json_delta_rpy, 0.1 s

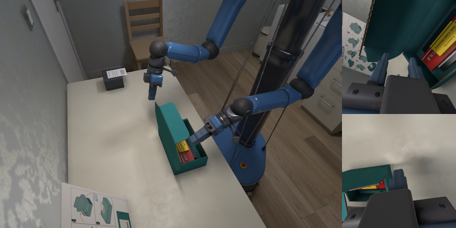R 593 -233 178, 30 10 -95, -35 -91 -21, 0. L 603 63 161, 83 -25 -49, -53 -10 -84, 43. Base. Camera 989 362 825, -45 -51 -73, -76 65 1

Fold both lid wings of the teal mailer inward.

{"left": {"position": {"x": 6.4, "y": 12.2, "z": 3.2}, "rotation": {"roll": -4.9, "pitch": 6.4, "yaw": 5.9}, "grip": 0.27}}
